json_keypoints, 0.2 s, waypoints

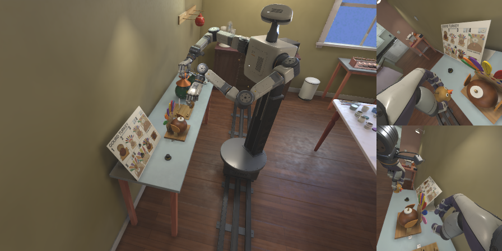R 540 -270 1047, 22 41 -88, 91 25 34, 22, tips 15 28 124, 24 65 125, 6 66 125, -10 40 66, -21 39 59. L 613 7 993, 0 0 -100, -82 -58 0, 34, tips 15 -22 124, 24 -70 125, 6 -70 125, -10 -42 56, -22 -42 51. Base. Camera 1129 1018 1708, -35 -70 -63, -91 42 4
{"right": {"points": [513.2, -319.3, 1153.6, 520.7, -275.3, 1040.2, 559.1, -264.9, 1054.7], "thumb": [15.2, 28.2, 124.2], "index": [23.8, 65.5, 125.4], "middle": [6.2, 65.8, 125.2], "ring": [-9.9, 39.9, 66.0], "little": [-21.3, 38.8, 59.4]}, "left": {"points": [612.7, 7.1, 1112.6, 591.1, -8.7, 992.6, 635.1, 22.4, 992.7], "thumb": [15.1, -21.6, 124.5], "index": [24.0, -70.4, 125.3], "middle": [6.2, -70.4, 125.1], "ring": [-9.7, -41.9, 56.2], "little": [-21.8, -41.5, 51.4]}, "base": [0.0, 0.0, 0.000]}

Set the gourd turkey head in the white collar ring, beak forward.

{"right": {"points": [513.5, -319.0, 1153.6, 520.7, -275.3, 1040.1, 559.5, -264.7, 1054.7], "index": [23.8, 65.4, 125.4], "middle": [6.3, 66.1, 125.0], "ring": [-10.0, 39.8, 66.1], "little": [-20.9, 38.8, 59.4]}, "left": {"points": [613.0, 7.4, 1112.5, 597.3, -4.3, 992.5, 629.5, 18.5, 992.5], "thumb": [15.7, -33.6, 121.7], "index": [22.6, -64.9, 124.2], "middle": [6.1, -63.9, 123.2], "ring": [-9.8, -42.1, 56.0], "little": [-21.5, -41.5, 51.3]}, "base": [7.3, 9.1, -0.047]}
